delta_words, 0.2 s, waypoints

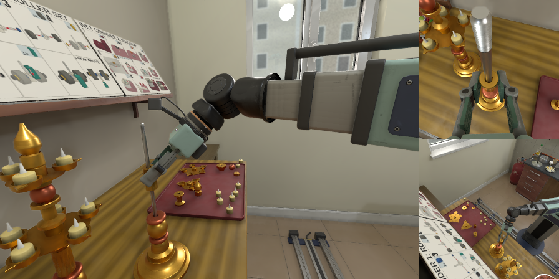R -136 166 372, -73 67 -13, -17 0 99, 26. Camera 403, -1 25 97, 100 6 0

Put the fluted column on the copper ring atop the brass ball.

R right 1 down 46 tipaway 0 close 10
